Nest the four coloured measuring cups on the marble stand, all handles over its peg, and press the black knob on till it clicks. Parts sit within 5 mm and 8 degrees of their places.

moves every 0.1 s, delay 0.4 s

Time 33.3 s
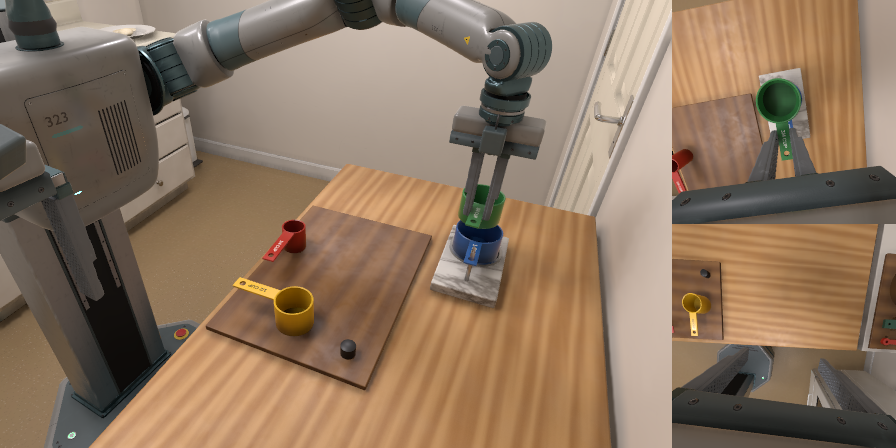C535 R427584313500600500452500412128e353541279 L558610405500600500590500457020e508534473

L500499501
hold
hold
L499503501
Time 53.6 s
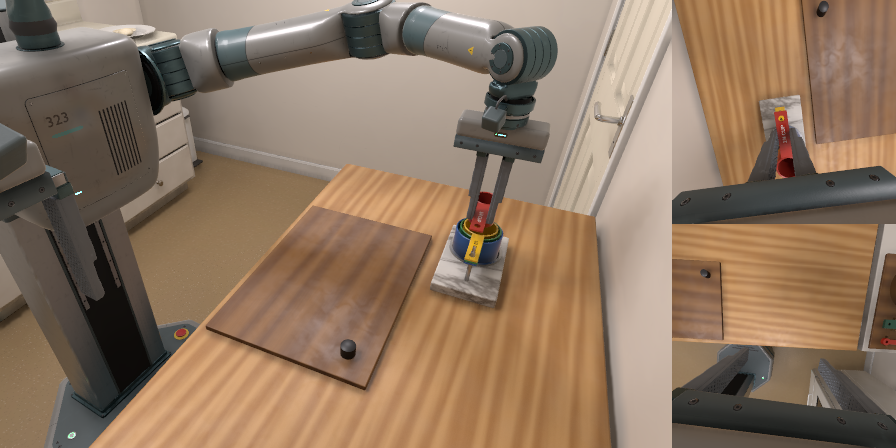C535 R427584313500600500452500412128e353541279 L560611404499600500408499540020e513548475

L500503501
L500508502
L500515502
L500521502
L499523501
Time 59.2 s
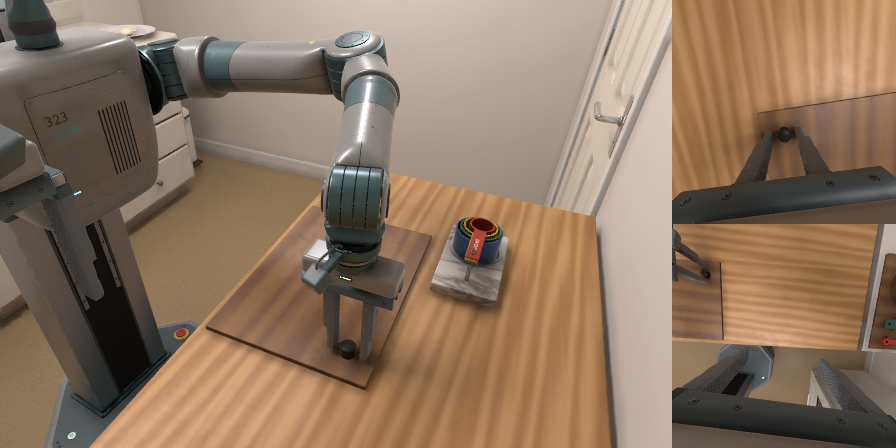C535 R427584313500600500452500412128e353541279 L503640357500600500409500540041e505558442

L500499502500500500460
L500499502500500500473
hold
L499499501
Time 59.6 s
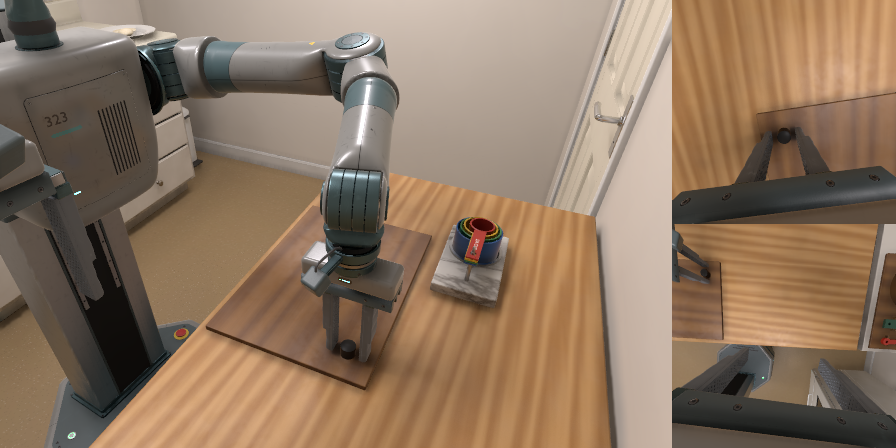C535 R427584313500600500452500412128e353541279 L503641357500600500409500540041e505558441

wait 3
L501480502
L503460504
L511440509
L521435517
L536444528
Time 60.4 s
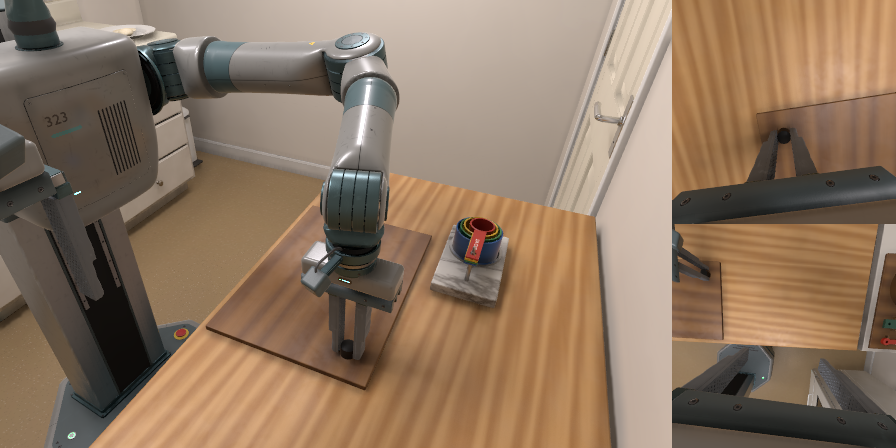C535 R427584313500600500452500412128e353541279 L503641357500600500409500540022e505558441

L549459538
L560477545e510492535
L565489548
L566496549
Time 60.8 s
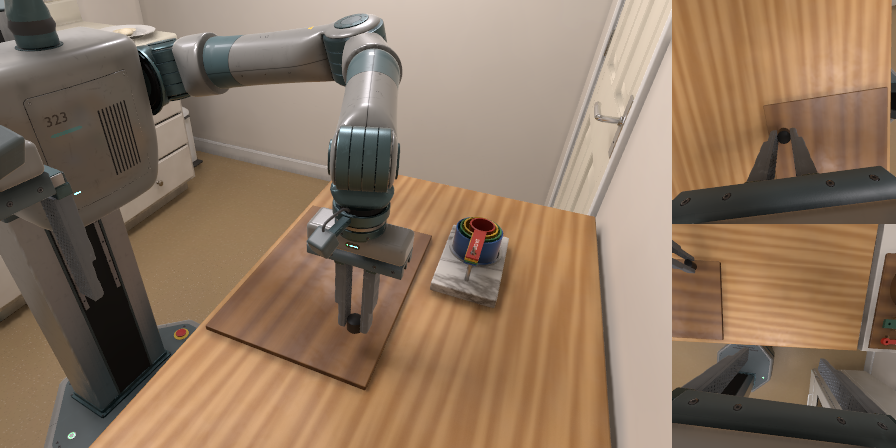C535 R427584313500600500452500412128e353541279 L506625360500600500409500540022e505550445

L566499550
L565500550
L562500547
L552503540
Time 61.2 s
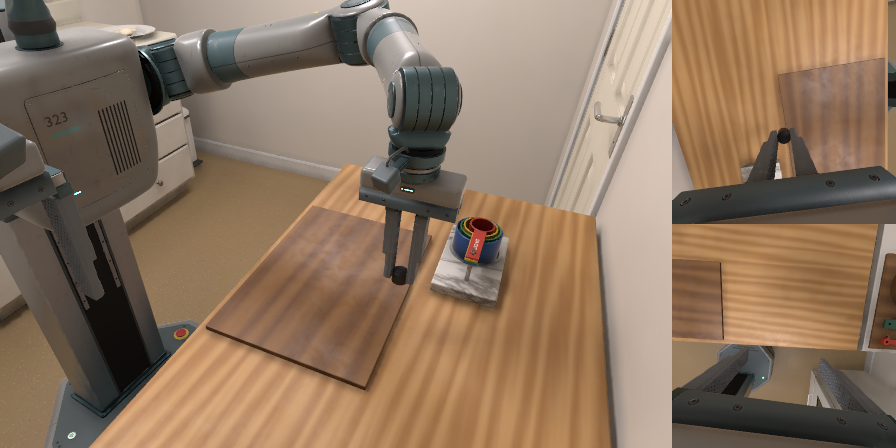C535 R427584313500600500452500412128e353541279 L524614373499600500409500540022e508546457

L540506531
L524505519
hold
hold
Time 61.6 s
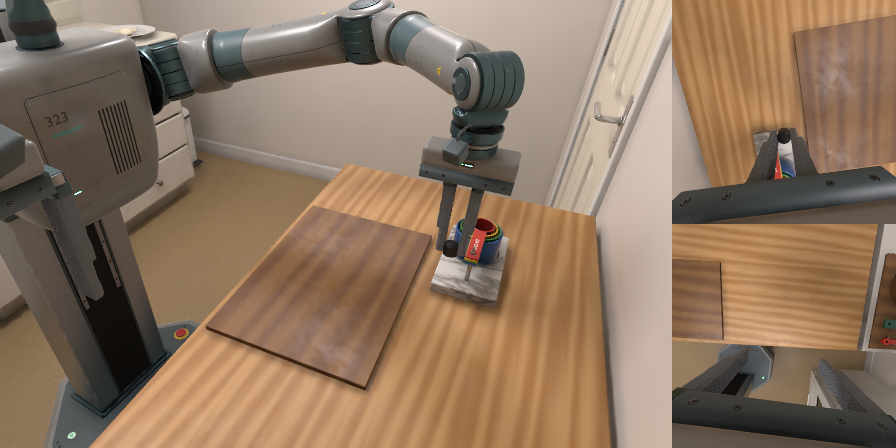C535 R427584313500600500452500412128e353541279 L546614389499600500409499540022e511549467

hold
L499499501
hold
hold
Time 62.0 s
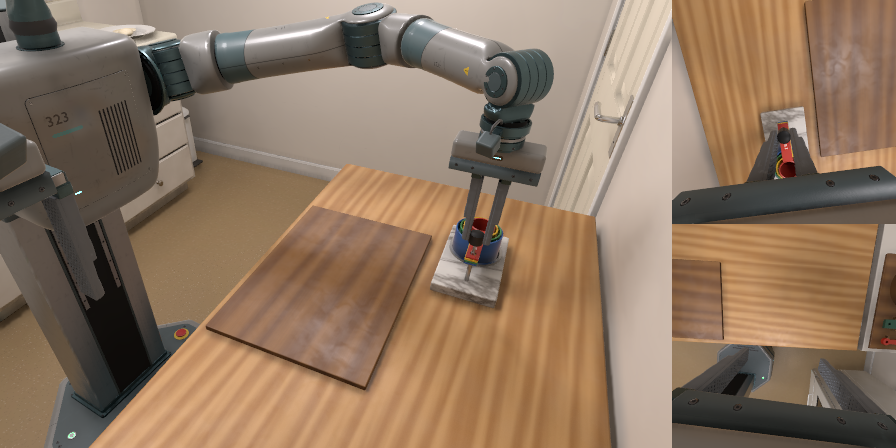C535 R427584313500600500452500412128e353541279 L557616397499600500409499540022e512551469

hold
L498500501
hold
hold
L499499501
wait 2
L500502501
L500505501
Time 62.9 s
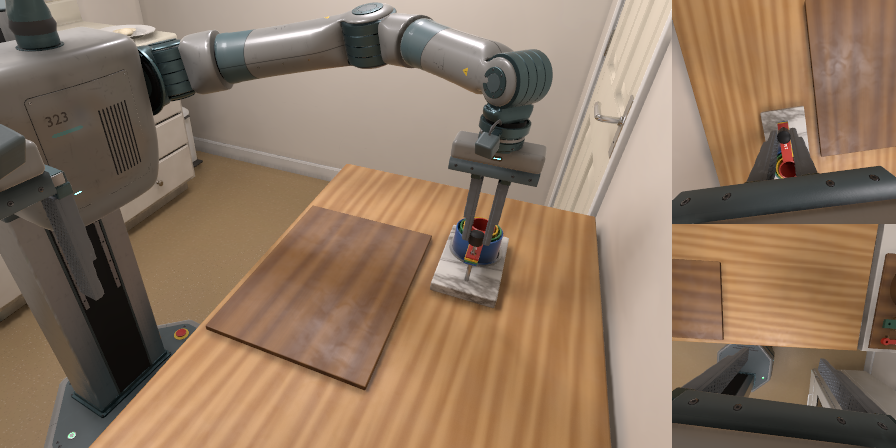C535 R427584313500600500452500412128e353541279 L557616396500600500409500540022e512551470

L500508501
L499508501
L499508502
L499507502
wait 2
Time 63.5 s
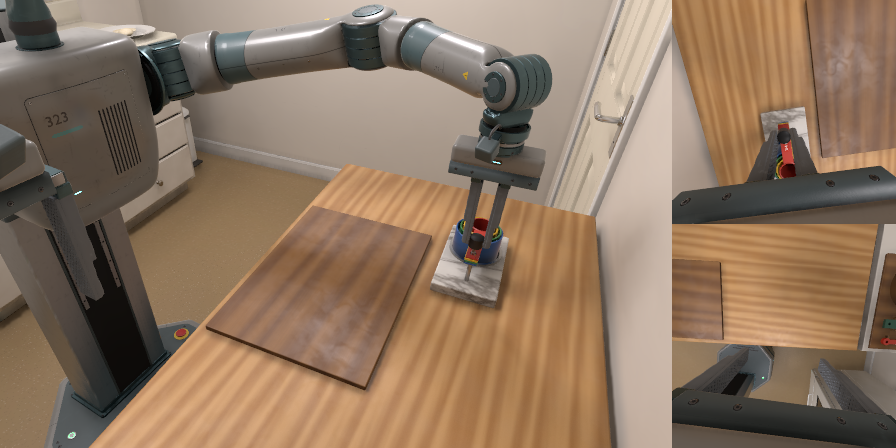C535 R427584313500600500452500412128e353541279 L557618396500600500409500540022e513552469

hold
hold
L499503501
L499506501
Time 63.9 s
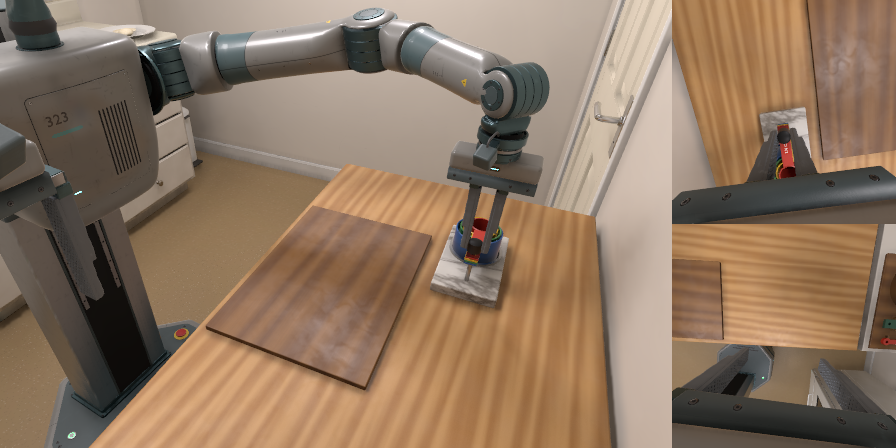C535 R427584313500600500452500412128e353541279 L557621396500600500409500540022e513553470

L499508501
L499510501
L500513501
L500514502
L500515502
hold
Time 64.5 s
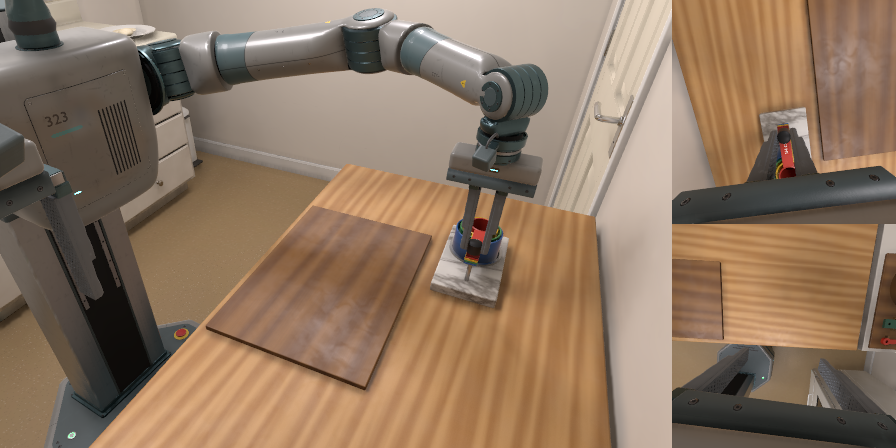C535 R427584313500600500452500412128e353541279 L557621396500600500409500540022e513554470

hold
hold
L500507502
L499502502
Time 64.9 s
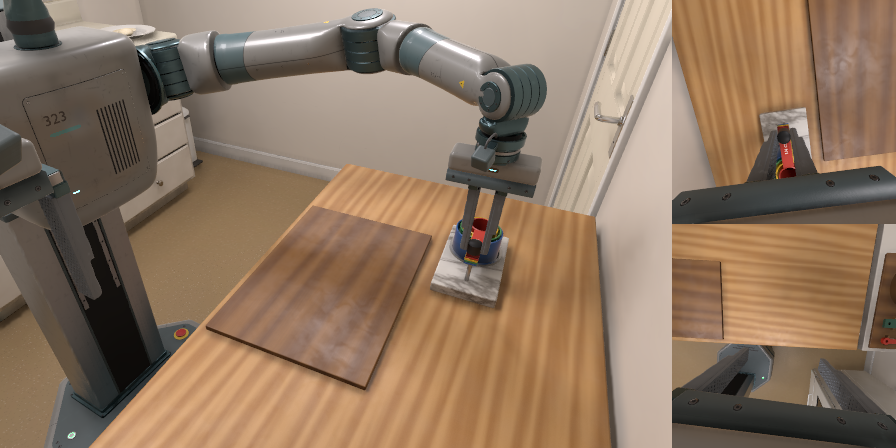C535 R426584313500600500452500412128e353541279 L557621396501600500409501540022e513554470

L499499501
L499497501
hold
hold
L500498501500500500517
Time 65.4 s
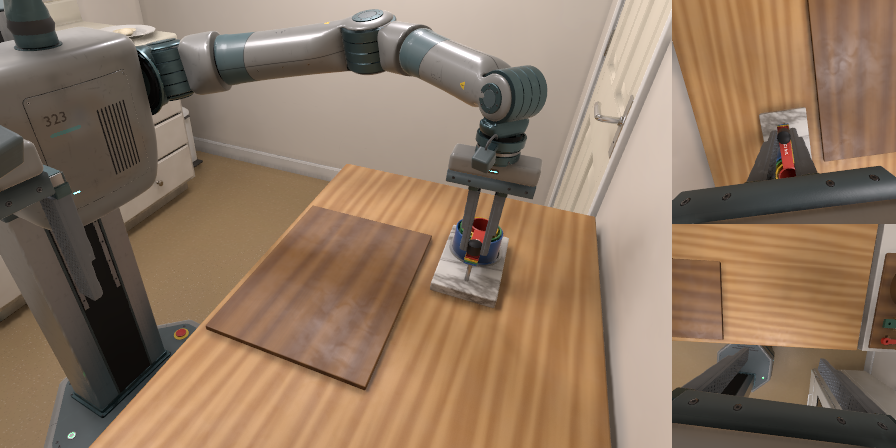C535 R426584313500600500452500412128e353541279 L557622396500600500409500540022e513554470

hold
hold
L499500502
hold
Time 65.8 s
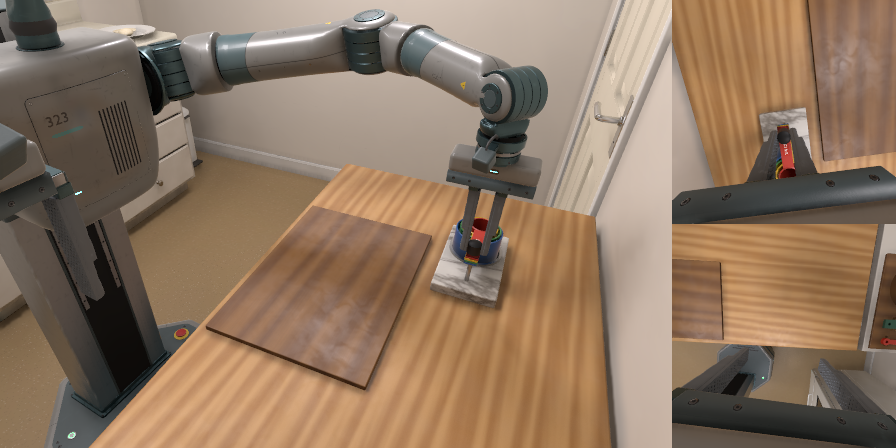C535 R427584313500600500452500412128e353541279 L557622396500600500409500540022e513554470

L499500502
hold
hold
hold
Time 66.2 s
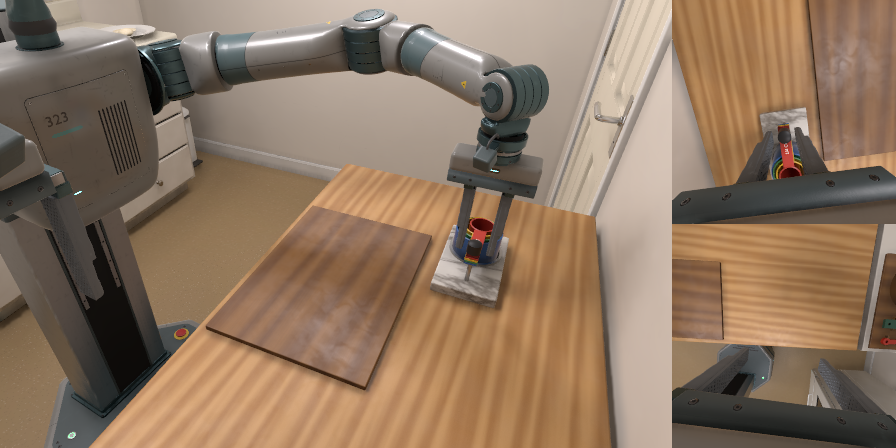C535 R427584313500600500452500412128e353541279 L557621396500600500409500540039e513554470

hold
L499485501
L499470501
L499454501
L498448501
L499447501e490473488
L499453502
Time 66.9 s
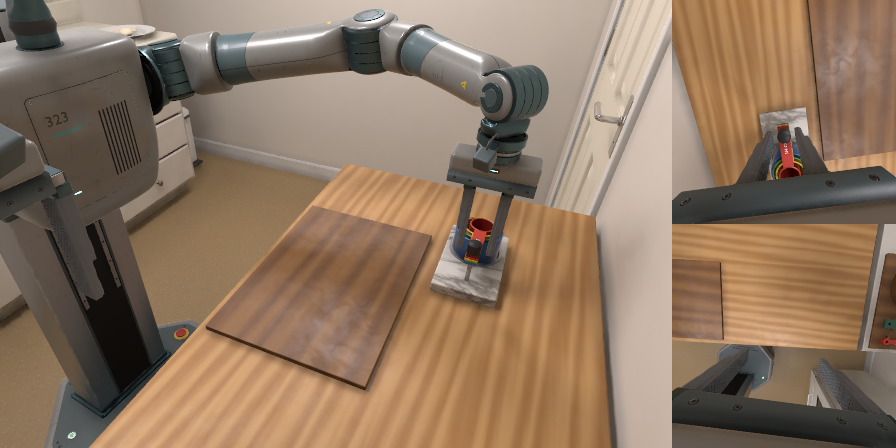C535 R427584313500600500452500412128e353541279 L557621397500600500409500540039e513554470

L499468502
hold
hold
L500498501
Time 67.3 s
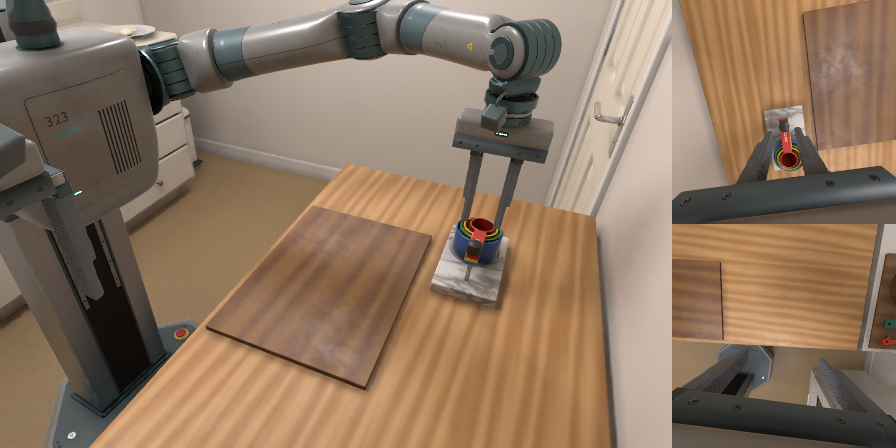C535 R427584313500600500452500412128e353541279 L557605396500600500409500540039e511546468

hold
hold
L499499502
hold
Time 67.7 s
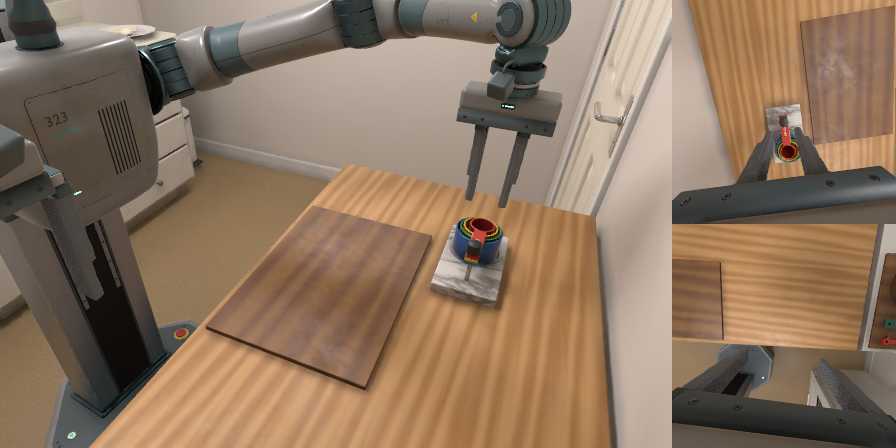C535 R427584313500600500452500412128e353541279 L557597396500600500409500540039e509541467

hold
hold
hold
hold
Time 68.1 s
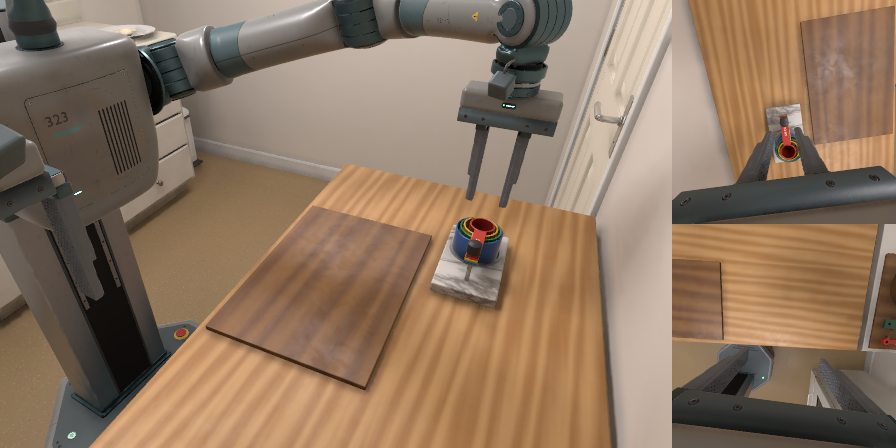C535 R427584313500600500452500412128e353541279 L557597396500600500409500540039e509541466

hold
hold
hold
hold
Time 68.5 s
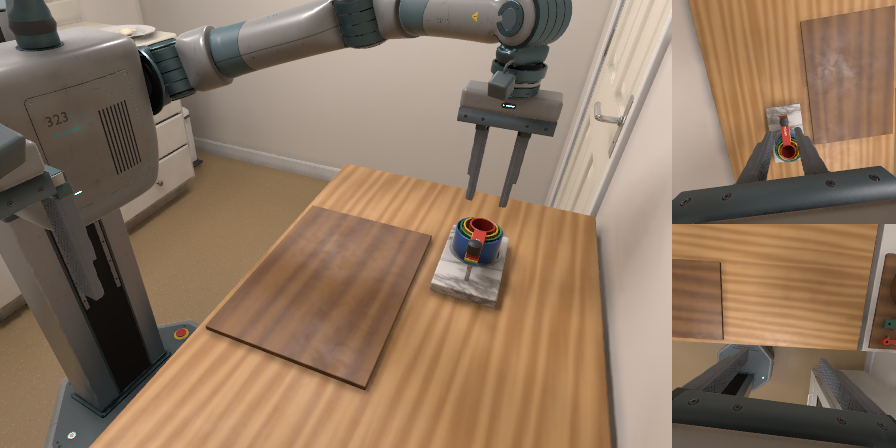C535 R427584313500600500452500412128e353541279 L557597396500600500409500540039e509541466

hold
hold
hold
hold
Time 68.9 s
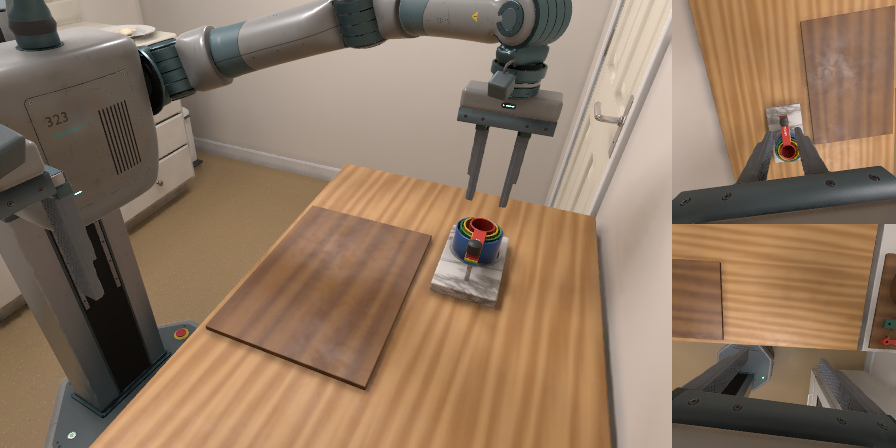C535 R427584313500600500452500412128e353541279 L557597396500600500409500540039e509541466

done
